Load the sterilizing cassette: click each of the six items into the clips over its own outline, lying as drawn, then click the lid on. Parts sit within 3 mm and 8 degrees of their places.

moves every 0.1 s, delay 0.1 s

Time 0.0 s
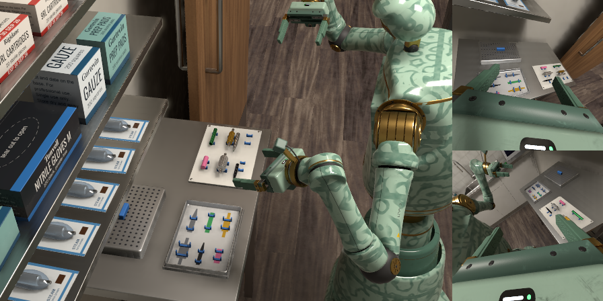C539 R554718640468547418414522546110e601753711 L517735521430542558560491579110e592774480

hold
L495504507499499498500
L485512517497497495496
L476518526496495492500
L472522532496494490494
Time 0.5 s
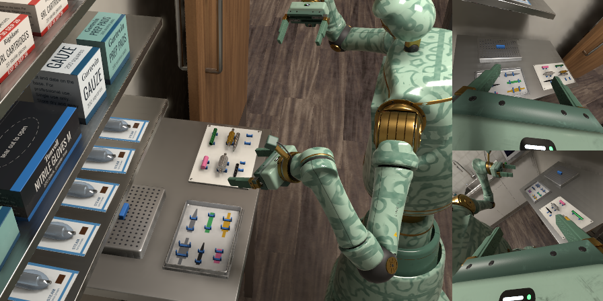C539 R554718640468547418414522546110e601754711 L513739526431548555557490581106e590772479

R501499500 L473524537495493490500
L478524541494493490492e464474498
L485524543494493490500e460474504
L493524544495492491491e459478511
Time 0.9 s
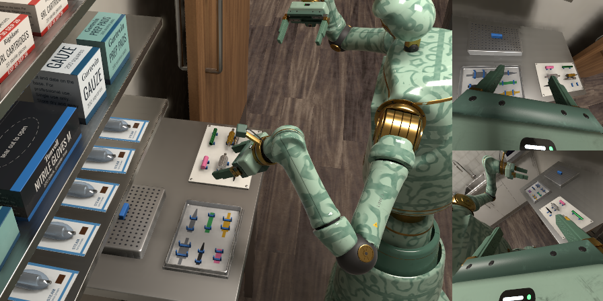C539 R554718640468547418414522546110e601753711 L501750544435563544547488587092e576761477

L500523546495492491500
L505522548495492492491e454486528
L508519545495493493500e458477526
L509516538496494494500e464467521
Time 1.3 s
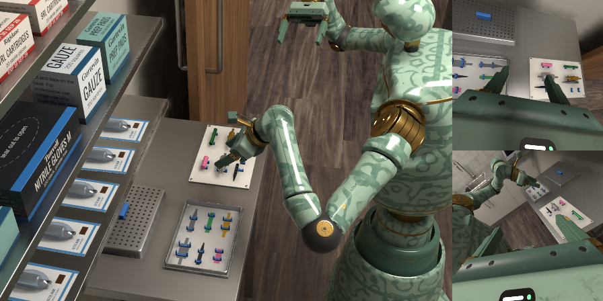C539 R553718640468547418414522546110e601753711 L502760564440574530534490593074e557753485

L509516535497494494493e467463523
L511520537496493493500e465463534
L513523540494491492497e464468547
L513522538493491492500e470477551
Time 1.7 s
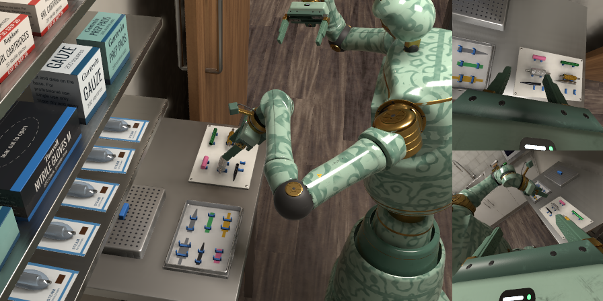C539 R554718640468547418414522546110e601753711 L506769581446582518523494597063e541739497

L512518531494493494500e480487546
L509511518497495496500
L504503507
hold
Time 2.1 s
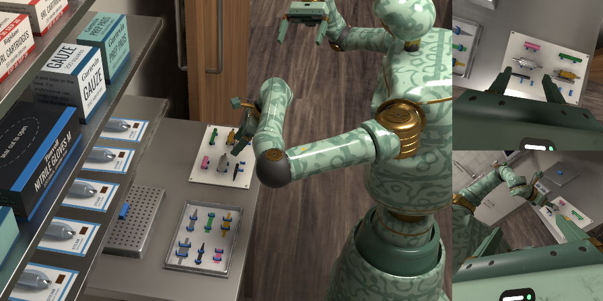C539 R554718641468547418414522546110e601753711 L510776592451587506513500599064e531732516

hold
hold
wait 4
L497510499500501500500
L493520499500502500500
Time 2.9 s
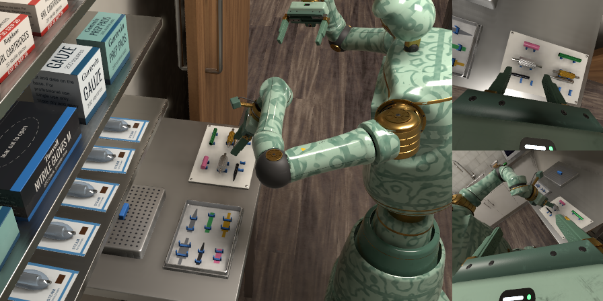C539 R554718641468547418414522546110e601753711 L510776592451587507513500599064e531732516

L490524499501502499500e502505496
L490525499e501500497
L491521500e500499500
L491517501e499499502
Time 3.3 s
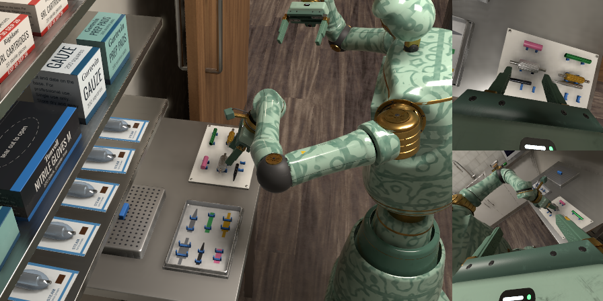C539 R554718640468547418414522546110e601753711 L506786592452588508515499599064e532735515

L493514501e499499502
L495510501500501500500e499500502
L497505500e500500501
hold
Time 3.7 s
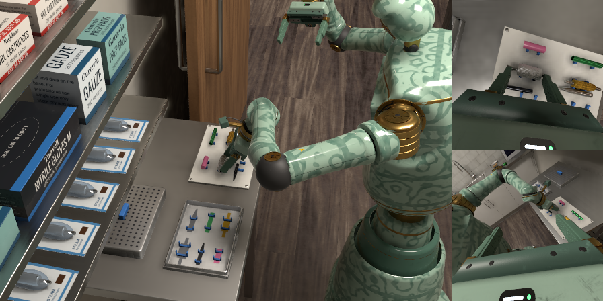C539 R554718641468547418414522546110e601753711 L502793592452588508516499599064e532734516

hold
hold
L500501500500500500460
L500501500500500500460
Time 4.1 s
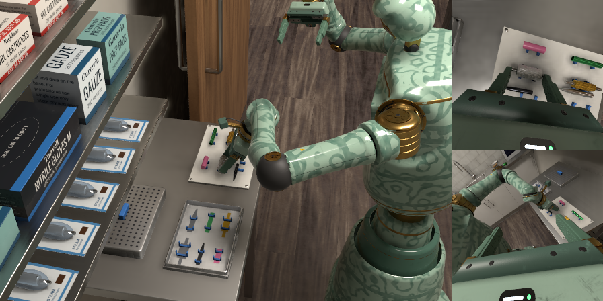C539 R554718640468547418414522546110e601753711 L502793592452587509516499599064e532734515

L500501500500500500460
L500501500500500500490
L500501500500500500490
L500501500500500500490
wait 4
L500488499e498486499
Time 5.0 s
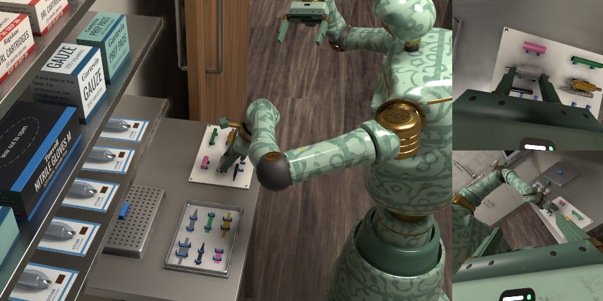C539 R554718640468547418414522546110e601753711 L502793592452587509516499599049e532734516

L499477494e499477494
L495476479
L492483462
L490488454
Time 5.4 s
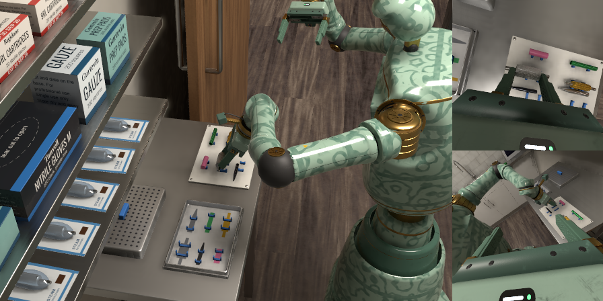C539 R554718641468547418414522546110e601753711 L501785586452587509516499599049e532728511

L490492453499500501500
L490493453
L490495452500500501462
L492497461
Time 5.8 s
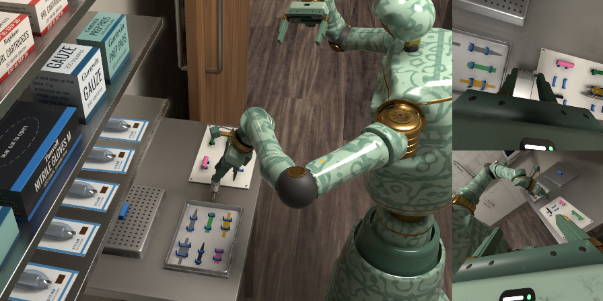C539 R554718641468547418414522546110e601753711 L496782565451587509516499599038e542726493

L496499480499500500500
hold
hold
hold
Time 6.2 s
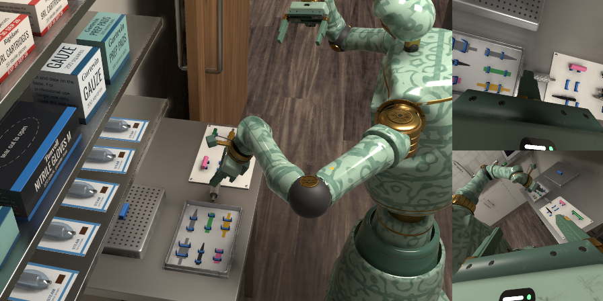C539 R554718641468547418414522546110e601753711 L494781557451587508517500599000e548726485

L508504509500499499500
L516509519501499499540
L519511523501498499540
L517510521501498498540
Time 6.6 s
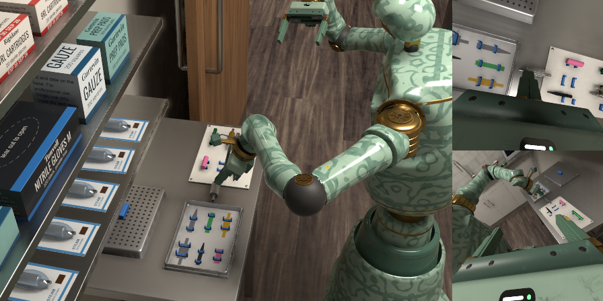C539 R554718641468547418414522546110e601753711 L498784563452587508515499599015e546727488

L511506513500499499534
L503501503500500500500
L501499500
hold
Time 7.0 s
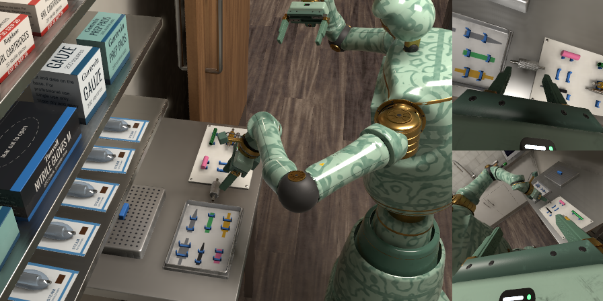C539 R554718640468547418414522546110e601753711 L502786567453588508514498599064e543728492

hold
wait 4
L496509501500499500500
L491518502500497500500
L490520501
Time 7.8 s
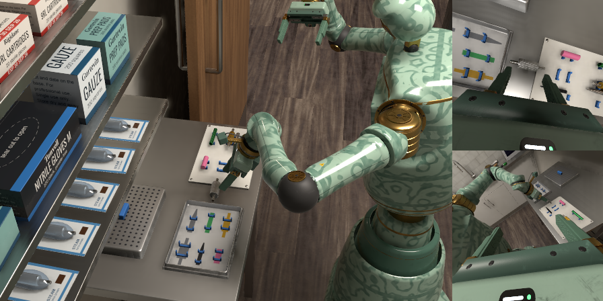C539 R554718640468547418414522546110e601753711 L501788567453588508513498599064e542729493

L490517501
L493514501500500500500
L495510500
L497505500
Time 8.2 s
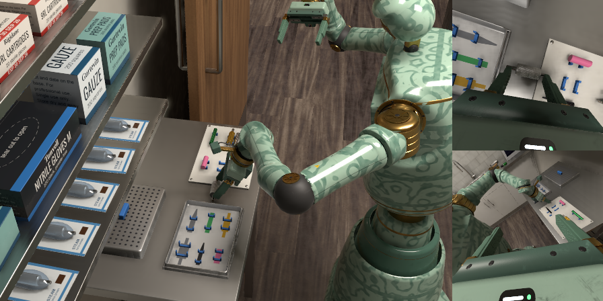C539 R554718640468547418414522546110e601753711 L497796568453588507511498599064e541733495

hold
hold
L500502500500500500460
L500502500500500500460
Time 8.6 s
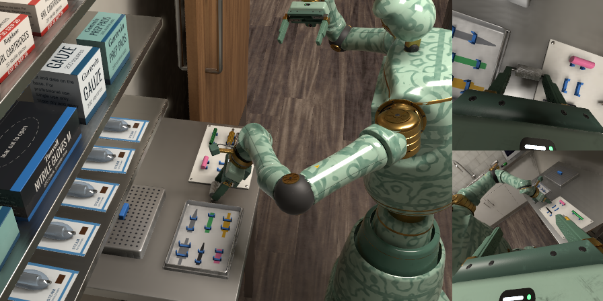C539 R554718640468547418414522546110e601753711 L496797568453588507511498599064e541733496

L500502500500500499460
L500502500500500499490
L500502500500500500490
L500502500500500500490
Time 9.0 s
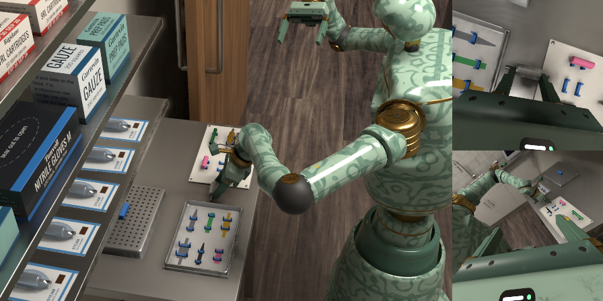C539 R554718640468547418414522546110e601753711 L496797568453588507511498599049e541733496

hold
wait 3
L500490499
L499478495
L496473481500501500500
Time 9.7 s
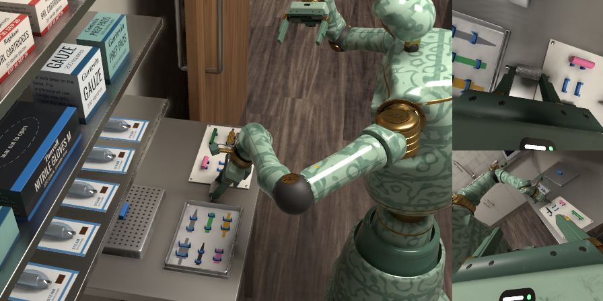C539 R554718640468547418414522546110e601754711 L496795568453588507511499599049e541733495

L493477466
L491481458499501501500e523486470
L490485455499501501500
L490488455499501501500
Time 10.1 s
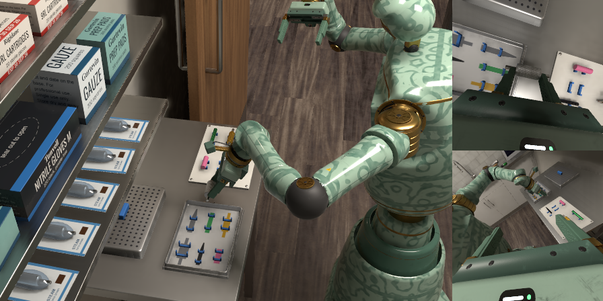C539 R554718640468547418414522546110e601754711 L493785555452588507513499599049e548727485

L490490454499502501500
L490493452500502502500
L490496452
L491500453500501501500
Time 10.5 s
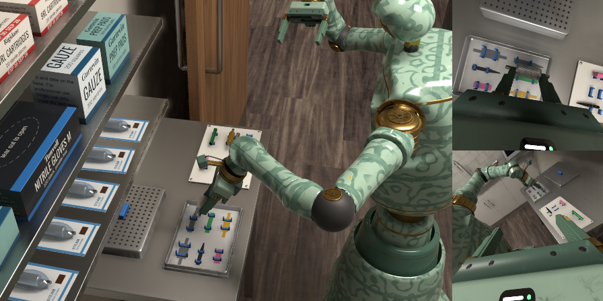C539 R554718640468547418414522546110e601754711 L488781535451587508516500599049e561725474

L491502454
L492502461500501501500
L494501469501501501500
L497500482
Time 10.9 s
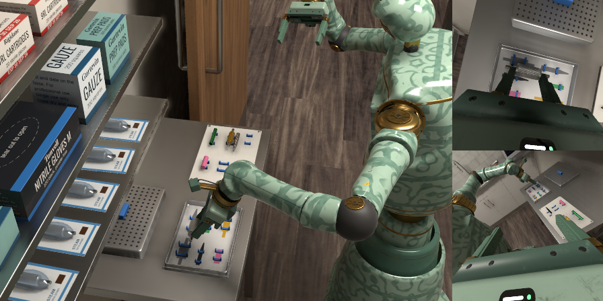C539 R554718640468547418414522546110e601754711 L484782516450586509518499598049e570725468

hold
hold
hold
hold
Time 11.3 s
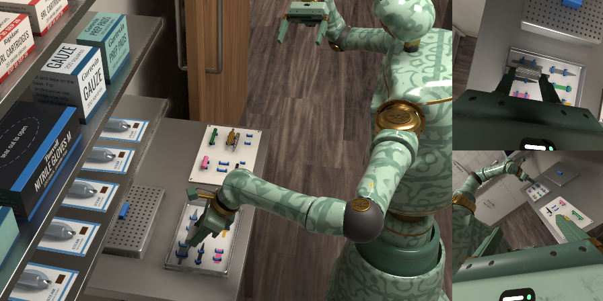C539 R554718640468547418414522546110e601754711 L483782511450586510518499598049e572725467

hold
hold
L501498501
L501498501500501500500
L500499500
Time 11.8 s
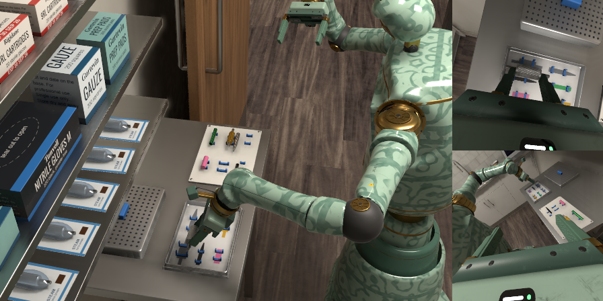C539 R554718640468547418414522546110e601754711 L483782511450586510518499598049e572725467

hold
hold
L501499500
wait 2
L492508502
L483516503499499500500
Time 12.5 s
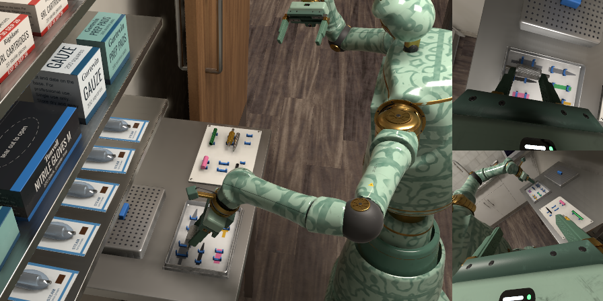C539 R554718640468547418414522546110e601754711 L483782511450586511519499598049e572725467

L484519503
L490518502
L495515501
L499512500
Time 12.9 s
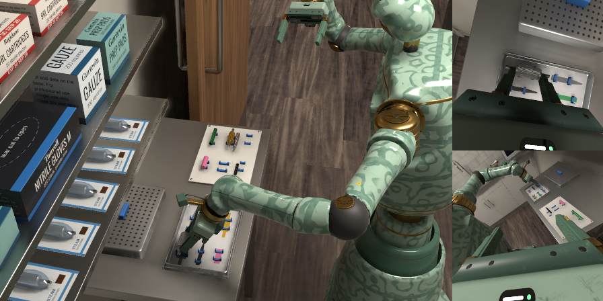C539 R553718640468547418414522546110e601754711 L477790513451586509518499598049e565727471

L500512500
L499512500
L498509500
hold
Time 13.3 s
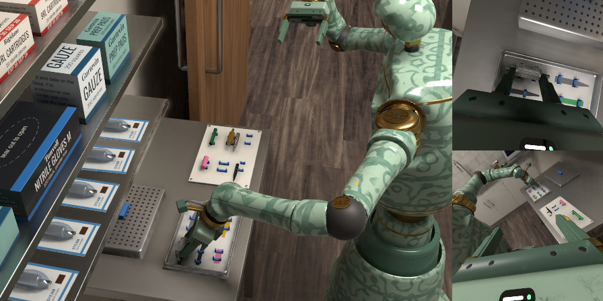C539 R554718640468547418414522546110e601753711 L476795513450586510518499598049e564728472

hold
hold
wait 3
L500502500
L500497500
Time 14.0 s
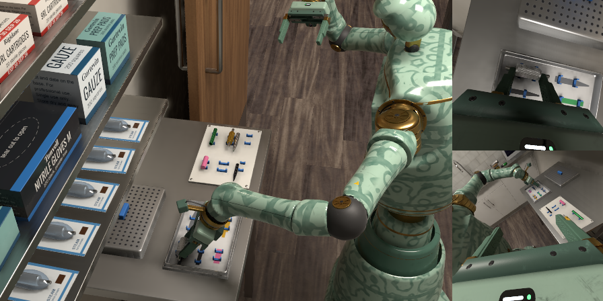C539 R554718641468547418414522546110e601754711 L476795513449586510518499598049e564728472

L500496500
hold
L501496500
hold
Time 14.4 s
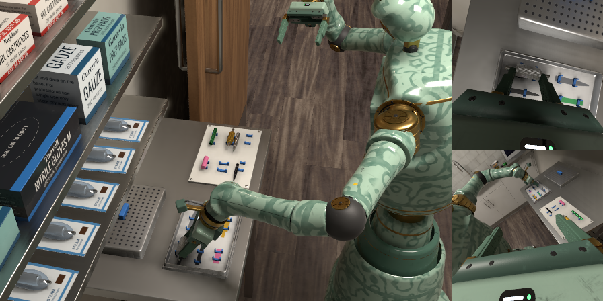C539 R554718640468547418414522546110e601754711 L476794513450586510518500598049e564728472

hold
hold
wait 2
L500499500
L500501500500500500510
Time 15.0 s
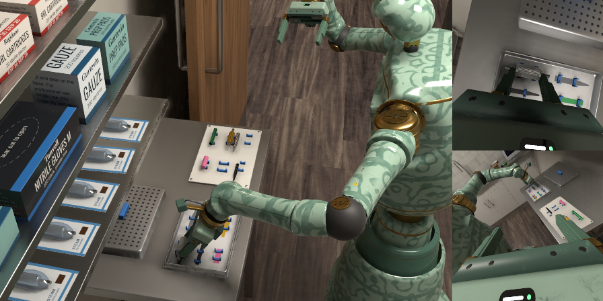C539 R553718640468547418414522546110e601753711 L476794512450586509518500598049e565728472

L501501500500500500505
hold
hold
L501498500
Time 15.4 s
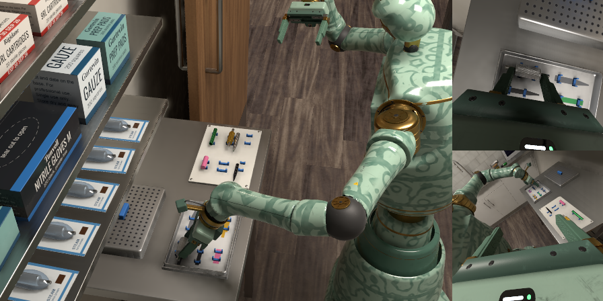C539 R554718640468547418414522546110e601753711 L476794513450586510518500598054e564728472

L501486503
L502476509
L505480526e493494504
L508489543501500500508
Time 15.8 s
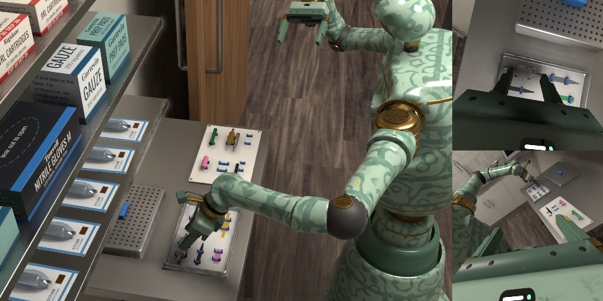C539 R554718640468547418414522546110e601754711 L477788516450586509518500598054e565727471

L509494551501500501500
L510496551500500501511
L511496552
L511496553501500500507
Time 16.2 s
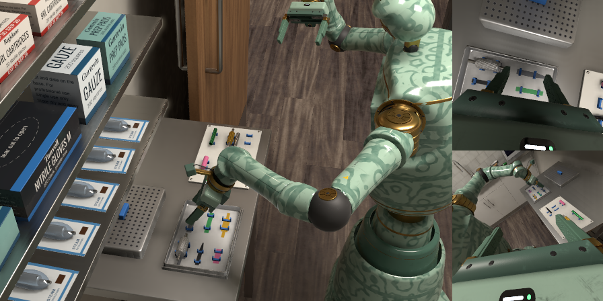C539 R554718640468547418414522546110e601753711 L481785538449586510518500598070e557726477

L510497554e474499525
L510498553501500501505
L510497552
L511498552500500500504
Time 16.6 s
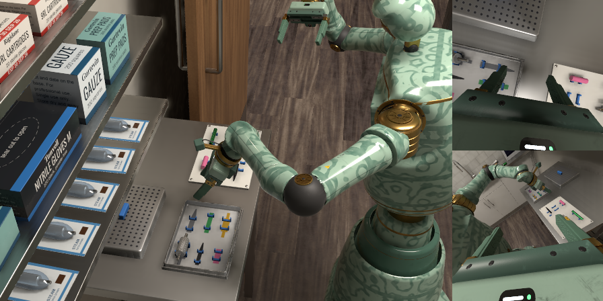C539 R554718640468547418414522546110e601753711 L486784561449585510518499598082e546727488

L510499553
L510499552500500501503
L511500552e481499543
L511500552e483498547
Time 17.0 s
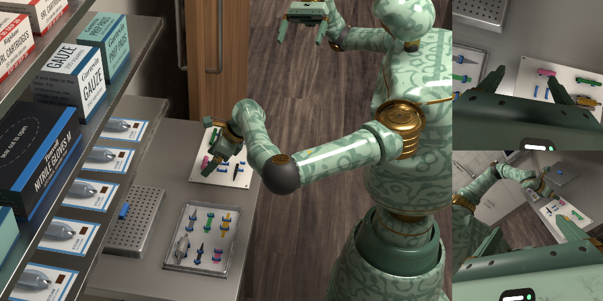C539 R554718640468547418414522546110e601753711 L490784584448585510517499598089e535728506

L511500553501501501500e486498549
L511501553e490492550
L510501551e494485552
L510500551e497488552
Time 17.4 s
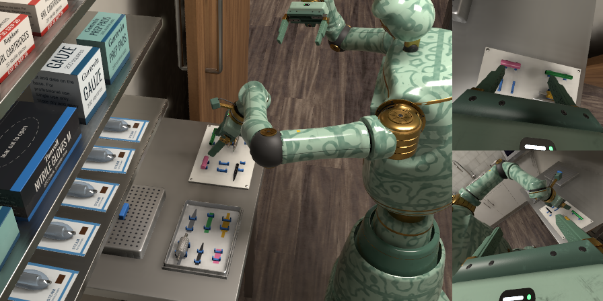C539 R553718640468547418414522546110e601753711 L495785608448585511518499598089e528726527

L510501545500500501500e501491546
L508501536e503493537
L504498520
L502499506
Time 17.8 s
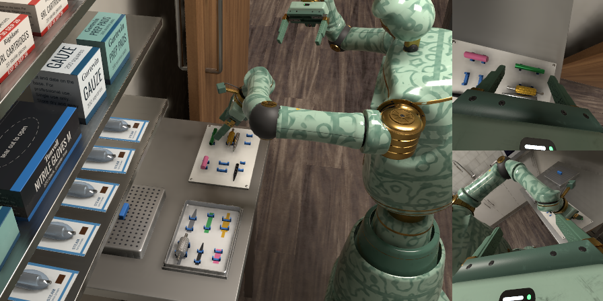C539 R554718641468547418414522546110e601753711 L499785626447584510518499598089e528721548

hold
hold
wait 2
L500500499
hold
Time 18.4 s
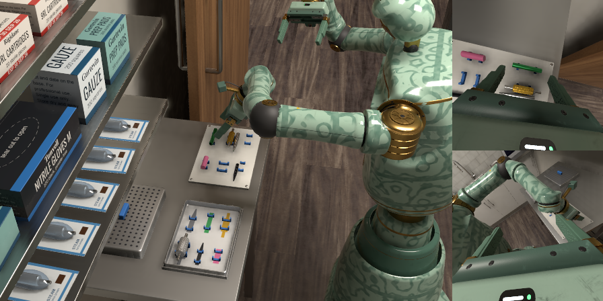C539 R554718641468547418414522546110e601754711 L499785626447584510518499598089e528721550

L501500499
hold
hold
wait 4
L496508501501500501500
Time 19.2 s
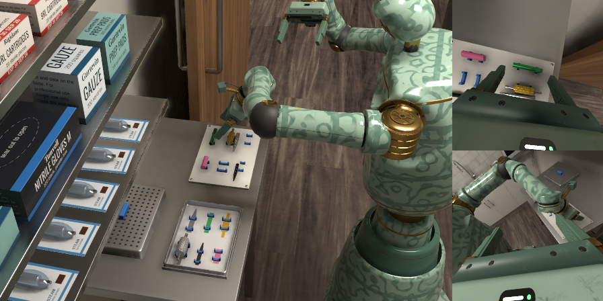C539 R554718641468547418414522546110e601754711 L499785626447584510518499598089e528721550

L491516502501500502500e501507504
L490518502e501504507
L491516502e501506506
L492513501e501508504
